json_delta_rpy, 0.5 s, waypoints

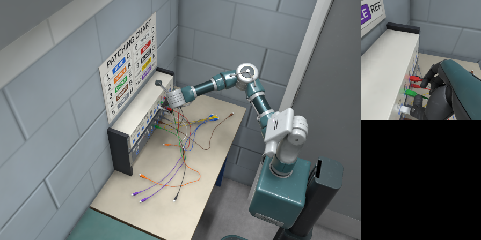R 632 -305 234, 51 -7 -86, -14 -99 -1, 7, tips 20 32 107, 17 64 109, 7 44 65, -10 42 57, -22 41 51. Base. Camera 145 774 1345, 25 -65 -72, -92 -39 4

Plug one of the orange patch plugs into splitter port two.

{"arm": {"position": {"x": -43.7, "y": 102.5, "z": -6.8}, "rotation": {"roll": -0.2, "pitch": 1.0, "yaw": 2.4}, "thumb": {"thumb_x": -1.5, "thumb_y": 0.0, "thumb_z": 0.0}, "index": {"index_x": 0.2, "index_y": -1.3, "index_z": -0.8}, "middle": {"middle_x": -0.6, "middle_y": -0.7, "middle_z": 9.2}, "ring": {"ring_x": 0.0, "ring_y": -1.0, "ring_z": 8.3}, "little": {"little_x": 1.0, "little_y": -2.2, "little_z": 7.4}}}
